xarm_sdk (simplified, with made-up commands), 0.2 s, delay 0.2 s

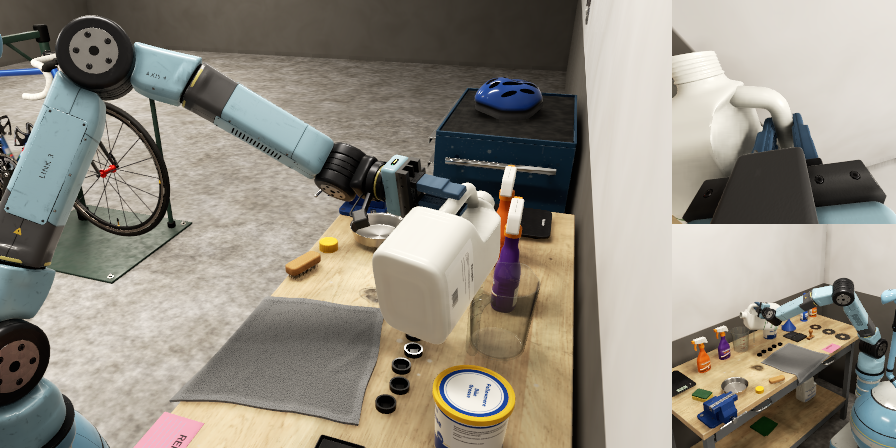R 816 367 321, 96 -28 1, -8 -25 96, 24. Camera 936 -479 695, -32 84 -44, 94 35 -2
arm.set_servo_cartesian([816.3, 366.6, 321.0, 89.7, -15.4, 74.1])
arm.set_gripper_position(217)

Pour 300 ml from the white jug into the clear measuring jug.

arm.set_servo_cartesian([870.2, 346.1, 316.1, 89.8, 1.2, 73.9])
arm.set_gripper_position(0)
